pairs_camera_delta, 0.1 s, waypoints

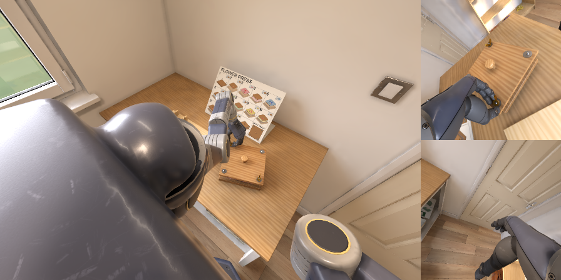R 465 358 289, 0 64 77, 85 -41 34, 96, tips 15 -12 123, 21 106 124, 4 106 125, -13 107 122, -28 104 102. L 110 11 901, -15 54 83, -76 -60 26, 13, tips 18 -31 124, 23 -62 126, 6 -57 124, -10 -40 61, -21 -39 55. Base. Head 58 50. Camera 1587, 0 -64 -77

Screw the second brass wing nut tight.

R: position x=+0 y=+0 z=+0 rotation rx=+0.1 ry=+0.0 rz=+0.0 | L: position x=-1 y=+1 z=+0 rotation rx=+0.4 ry=-9.4 rz=-10.4 grip=-1 thumb thumb_x=+0 thumb_y=+1 thumb_z=+0 index index_x=+0 index_y=-1 index_z=+0 middle middle_x=+0 middle_y=-1 middle_z=+0 ring ring_x=+0 ring_y=+0 ring_z=+1 little little_x=+0 little_y=+0 little_z=+1 | base forward=+0 left=+0 turn_left=+0.0 | head pan=-0.2 tilt=+0.0
